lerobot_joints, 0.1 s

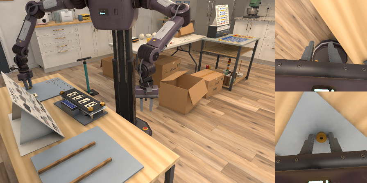R joints 48 77 -117 61 -23 18 -11, 243 -638 23, 0 0 -100, -98 -18 0, 36. L joints 71 46 -101 75 -62 -7 -48, 502 297 115, 0 0 -100, 22 -98 0, 34. Torso joints 851. Base. Camera 1286 437 618, -87 -20 -46, -22 98 -1
{"right_j1.pos": 48.3, "right_j2.pos": 76.9, "right_j3.pos": -116.6, "right_j4.pos": 61.3, "right_j5.pos": -22.9, "right_j6.pos": 18.0, "right_j7.pos": -11.2, "right_grip.pos": 33, "left_j1.pos": 70.6, "left_j2.pos": 45.6, "left_j3.pos": -101.2, "left_j4.pos": 75.3, "left_j5.pos": -62.1, "left_j6.pos": -7.2, "left_j7.pos": -47.9, "left_grip.pos": 31, "t1.pos": 850.6, "forward.pos": 0.0, "left.pos": 0.0, "turn_left.pos": 0.0}

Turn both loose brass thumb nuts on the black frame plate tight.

{"right_j1.pos": 48.2, "right_j2.pos": 76.9, "right_j3.pos": -116.6, "right_j4.pos": 61.3, "right_j5.pos": -22.9, "right_j6.pos": 18.1, "right_j7.pos": -11.2, "right_grip.pos": 0, "left_j1.pos": 70.6, "left_j2.pos": 45.5, "left_j3.pos": -101.2, "left_j4.pos": 75.2, "left_j5.pos": -62.1, "left_j6.pos": -7.1, "left_j7.pos": -48.0, "left_grip.pos": 31, "t1.pos": 850.5, "forward.pos": 0.1, "left.pos": 0.2, "turn_left.pos": 0.0}
